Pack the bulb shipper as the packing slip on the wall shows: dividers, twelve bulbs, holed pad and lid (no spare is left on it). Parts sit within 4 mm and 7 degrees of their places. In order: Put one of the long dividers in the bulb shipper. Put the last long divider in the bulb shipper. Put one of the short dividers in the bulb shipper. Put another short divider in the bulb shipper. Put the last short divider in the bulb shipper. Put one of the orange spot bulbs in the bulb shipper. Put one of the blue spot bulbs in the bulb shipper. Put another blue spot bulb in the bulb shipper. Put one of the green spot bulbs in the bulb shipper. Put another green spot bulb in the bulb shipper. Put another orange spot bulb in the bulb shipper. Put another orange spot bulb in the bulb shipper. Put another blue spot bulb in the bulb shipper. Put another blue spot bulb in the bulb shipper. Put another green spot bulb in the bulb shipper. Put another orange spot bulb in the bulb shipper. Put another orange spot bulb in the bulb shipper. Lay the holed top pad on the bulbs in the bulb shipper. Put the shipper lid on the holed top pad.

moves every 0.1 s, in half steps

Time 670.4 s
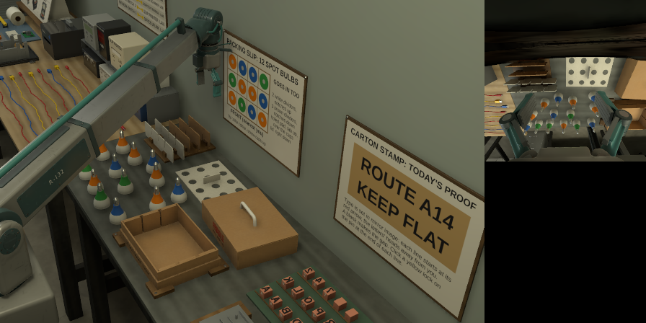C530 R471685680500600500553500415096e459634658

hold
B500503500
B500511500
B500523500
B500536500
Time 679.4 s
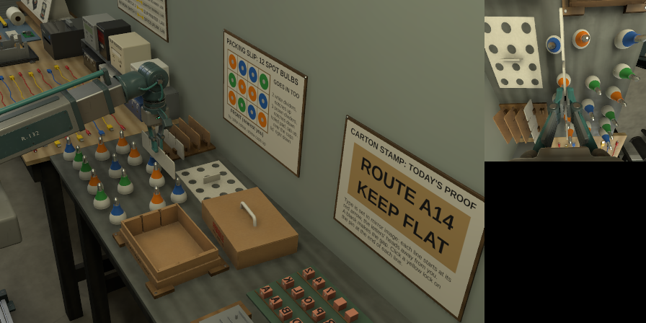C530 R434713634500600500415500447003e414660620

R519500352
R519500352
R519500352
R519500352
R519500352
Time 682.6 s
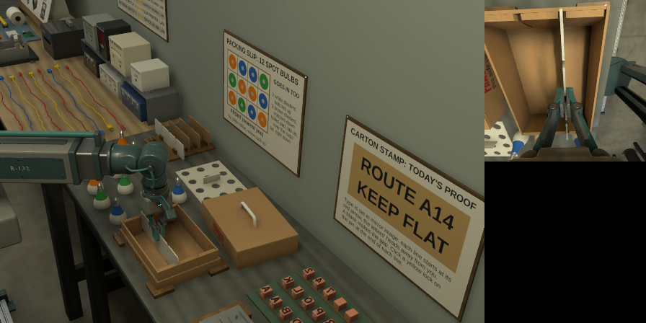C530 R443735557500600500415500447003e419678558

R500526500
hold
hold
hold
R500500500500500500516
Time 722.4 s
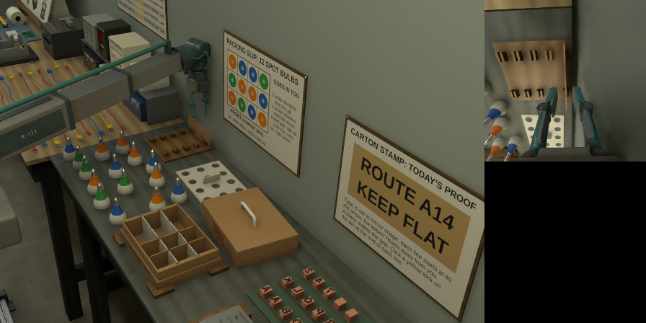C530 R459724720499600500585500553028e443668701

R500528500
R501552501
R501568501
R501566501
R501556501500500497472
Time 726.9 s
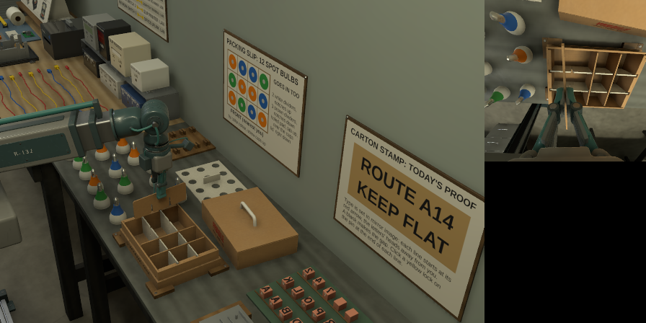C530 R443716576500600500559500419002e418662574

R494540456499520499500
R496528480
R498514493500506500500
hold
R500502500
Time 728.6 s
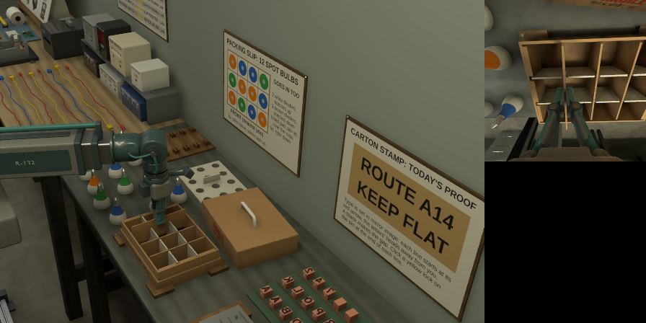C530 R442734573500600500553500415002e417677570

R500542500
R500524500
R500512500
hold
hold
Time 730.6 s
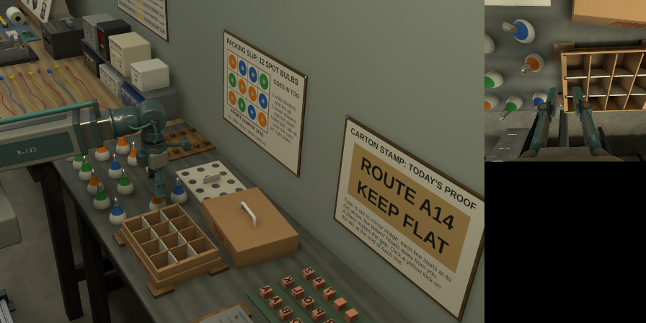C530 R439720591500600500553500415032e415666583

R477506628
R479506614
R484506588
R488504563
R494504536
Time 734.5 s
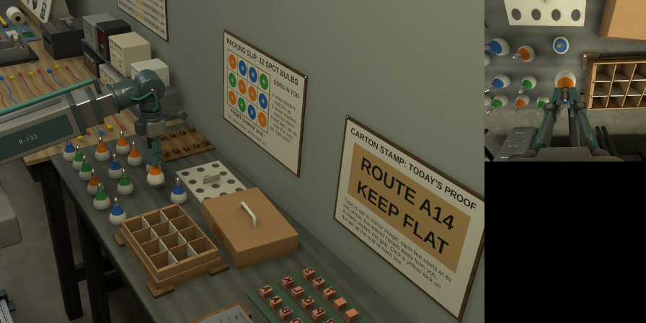C530 R435709611500600500553500415013e413657601

B500483500
B500476500
B500468500
B500462500
B500456500
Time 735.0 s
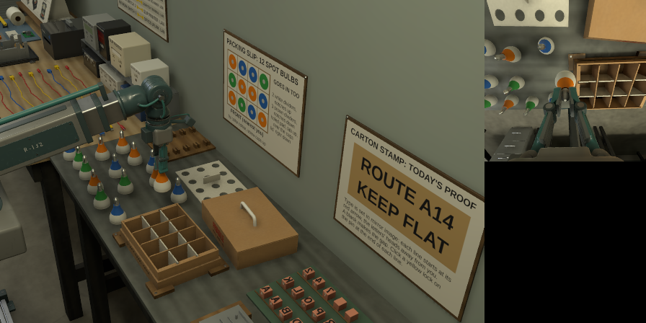C530 R442709600500600500553500415013e420657590

B500450500
B500445500
B500440500
B500436500
B500432500
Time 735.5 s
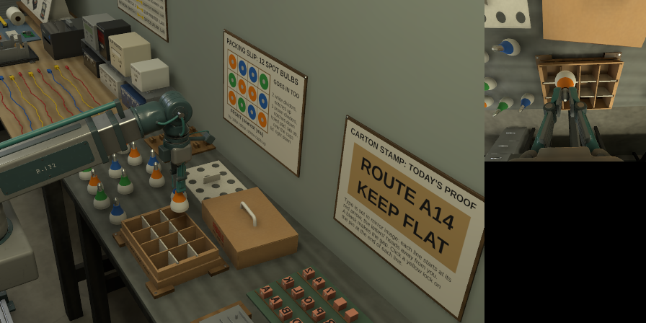C530 R458709575500600500553500415013e435657565

B500429500
B500427500
B500425500
B500424500
B500424500
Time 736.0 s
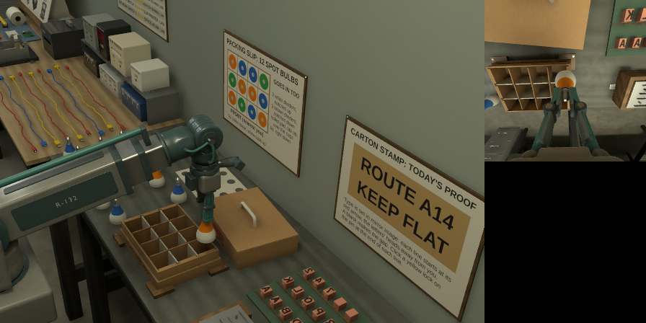C530 R478709542500600500553500415013e456657532

B500425500
B501426500
B501427500
B500430500
B499433500
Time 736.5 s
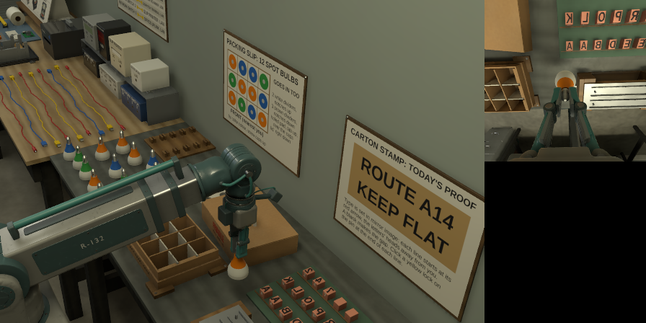C530 R498709510500600500553500415013e476657500

B500437500
B501441499
B500446499
B499452500
B500458501
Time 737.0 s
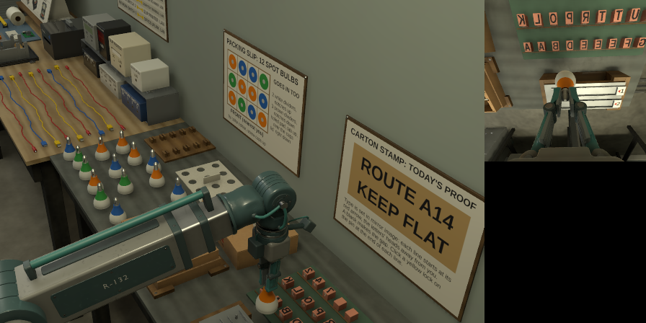C530 R514709484500600500553500415013e491657474

B501465500
B500471500
B500478500
B500485500
B500492500
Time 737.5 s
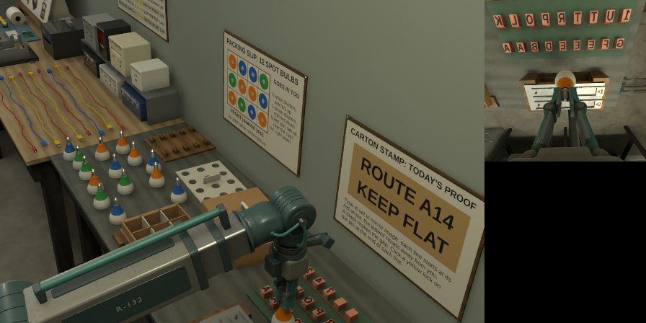C530 R521709472500600500553500415013e499657463

B500498503
B500500512
B500500525
B500500539
B500500550
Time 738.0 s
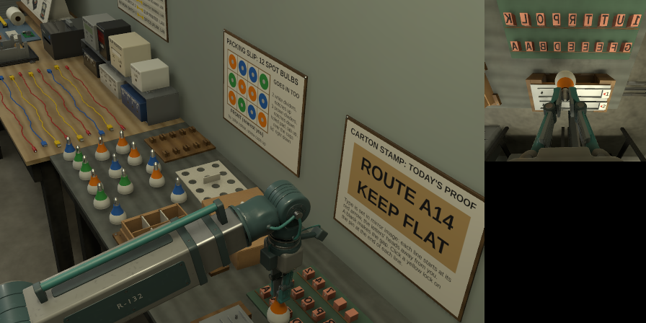C530 R518709480500600500558500419013e496657469

B500500560
B500499568
B500499575
B500500579
B500500580
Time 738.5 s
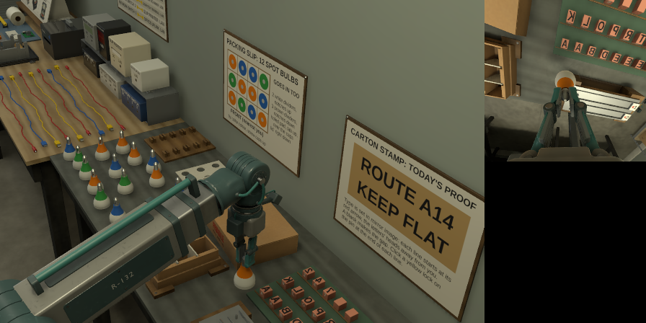C530 R498709508500600500577500436013e479657492

B500500580
B500500577
B500500573
B500500566
B500500557
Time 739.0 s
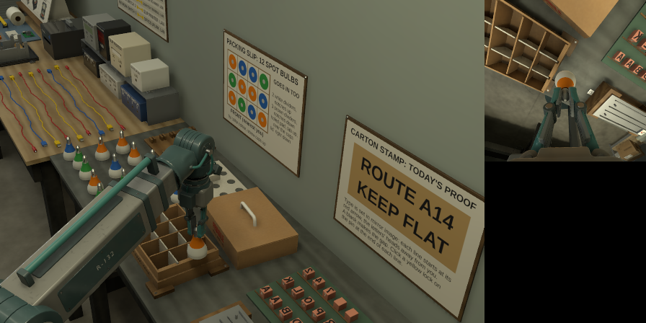C530 R468709532500600500591500458013e455657512

B500500547
B500500535
B500500522
B500500509
hold
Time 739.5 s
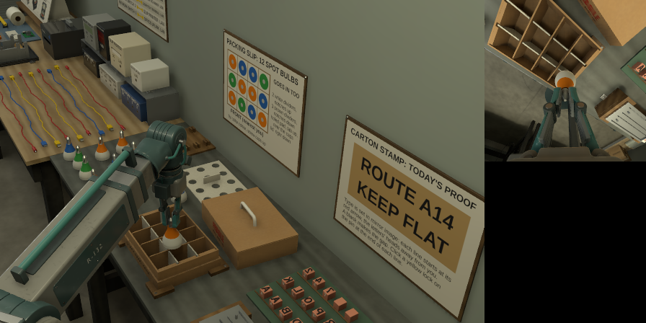C530 R455709539500600500595500469013e444657518

hold
hold
hold
R496500499500512500500
R493502495500524500500
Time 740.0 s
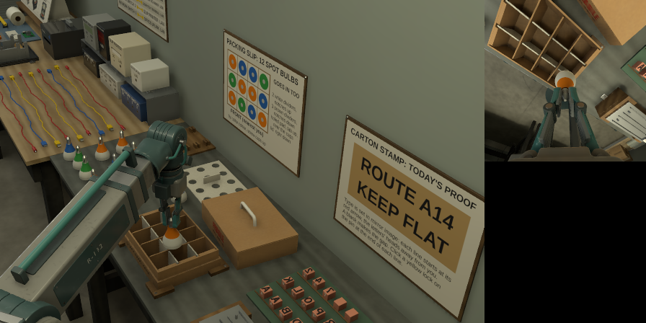C530 R455709539500600500594500466013e444657517

R489502493500536500500
R487504492500540500500
R485504492500542500500
R485504492500544500500
R485502492500544500500
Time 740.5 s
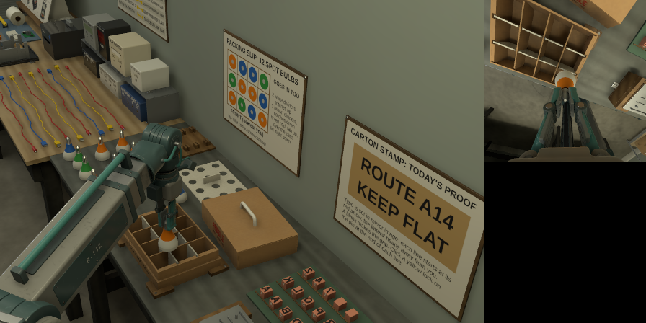C530 R452709538500600500582500442013e442658516

R487502492500546500500
R487502492500546500500
R487504492500544500500
R487504494500542500500
R487504494500538500500
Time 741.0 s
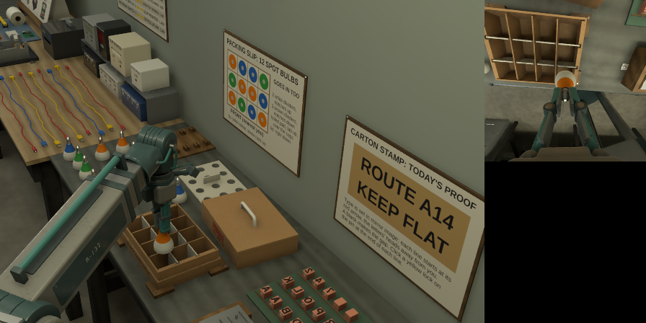C530 R450710536500600500561500421013e440658514

R491502495500528500500
hold
hold
R498500500
hold
hold
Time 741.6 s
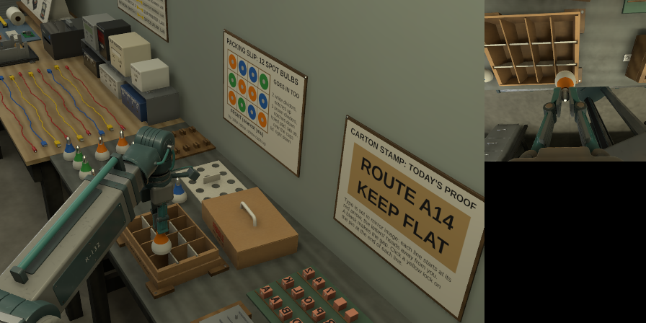C530 R448710536500600500553500415013e438658513

hold
R500512500
R500528500
R500556500
R500580500
R500598500
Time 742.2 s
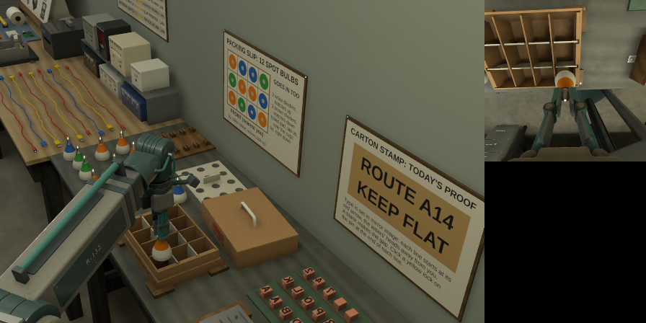C530 R448717536500600500553500415013e438664513

R500600500
R500582500
R500558500
R500532500
R500516500500502500516
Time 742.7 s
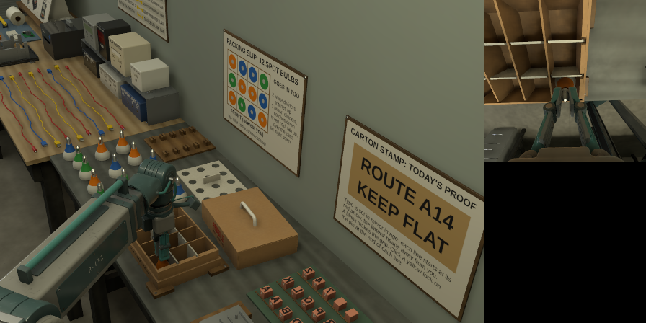C530 R449732536500600500553500415013e438676513

hold
hold
hold
hold
hold
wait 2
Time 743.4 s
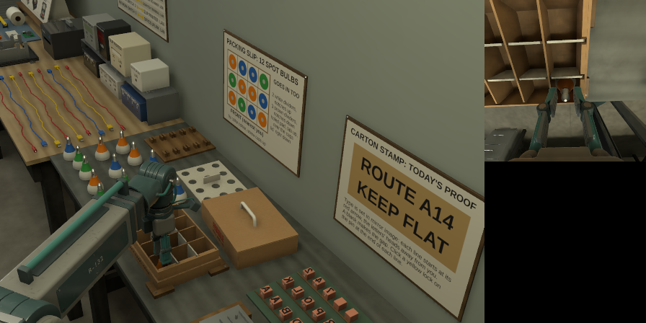C530 R449733536500600500552500415029e438677513

R500488500
R498472502
R495444507
R487424520
R466426549
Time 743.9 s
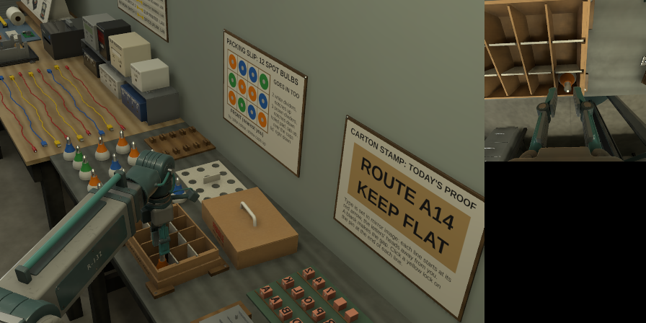C530 R447724537500600500552500415029e438671514

R446442580
R429468606
R421486618500500502507
R417498622
R416504624
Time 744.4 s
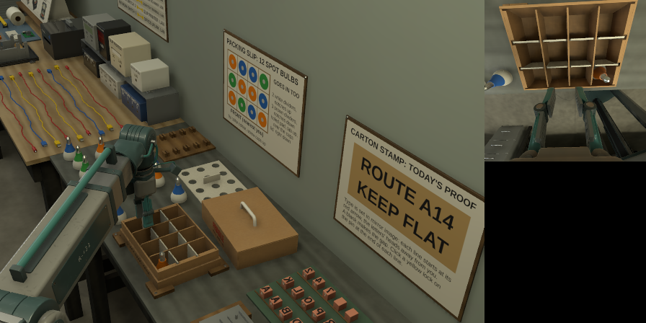C530 R434719558500600500552500415036e429665532

R416506624
R416506624
R416504624
R417504622
R421504616
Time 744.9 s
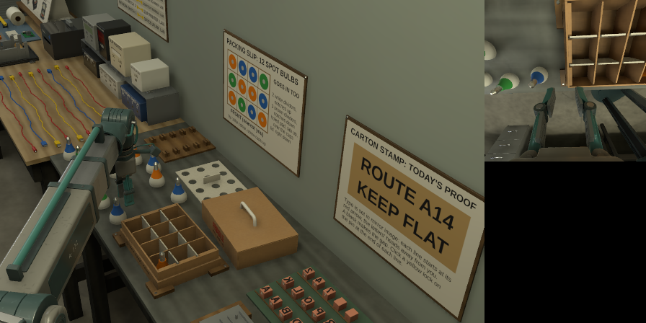C530 R418720582500600500552500415036e416666555

R427504605
R442504582
R461502558
R478502533
R490500515
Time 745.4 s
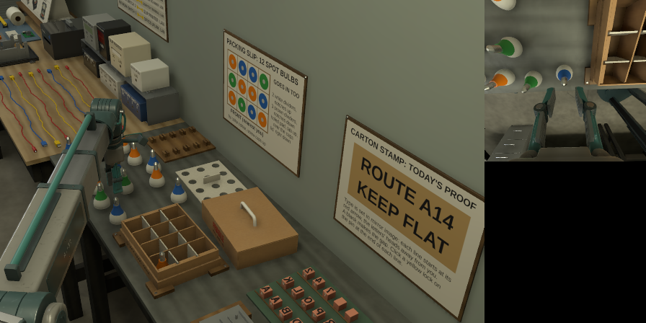C530 R408721596500600500552500415036e407666570

hold
hold
hold
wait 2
R500512500
R502526500
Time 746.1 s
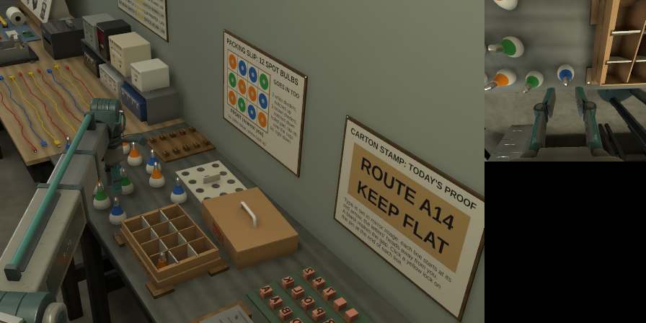C530 R408721596499600500552500415036e407666571

R502550500
R502566500
R500566500
R500554500500498498464
R500532500
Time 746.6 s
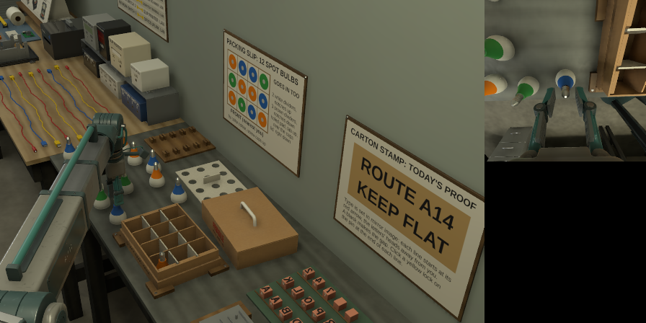C530 R408732596500600500553500415036e407675571

R500518500
R500508500500500500500
R500504500
hold
hold
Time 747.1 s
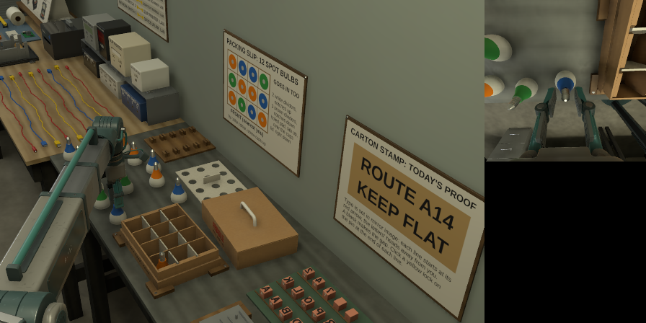C530 R408734596500600500553500415029e407677571

hold
hold
hold
hold
hold
R500488500
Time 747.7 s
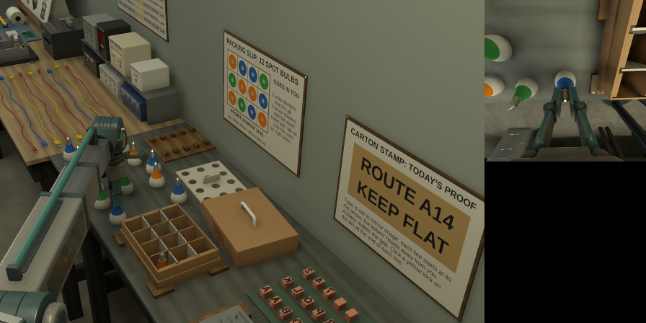C530 R408734596500600500553500415013e407677571

R500474500
R500444500
R502416498
R512394486
R528384470
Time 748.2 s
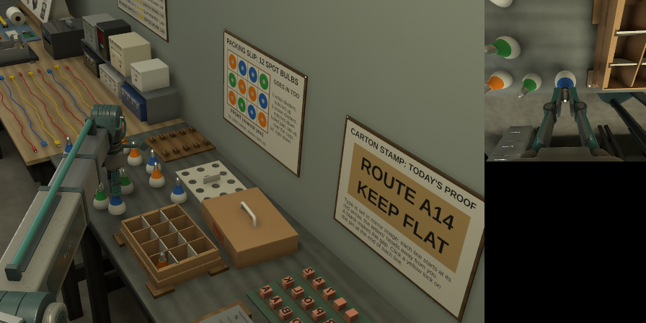C530 R409723596500600500553500415013e407668571

R553402444
R577428423
R593460407
R601482398
R603496395
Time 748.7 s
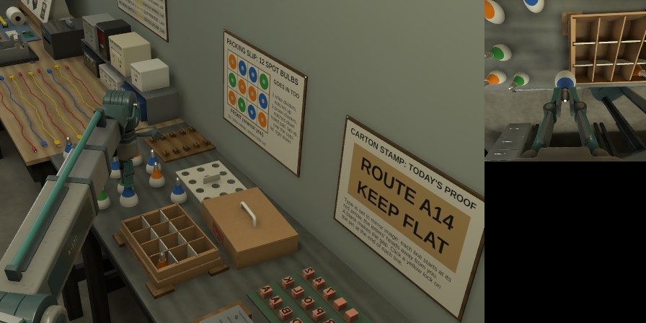C530 R422709582500600500553500415013e419656557

R603502395
R603502395
R603504393
R603502393
R603504395
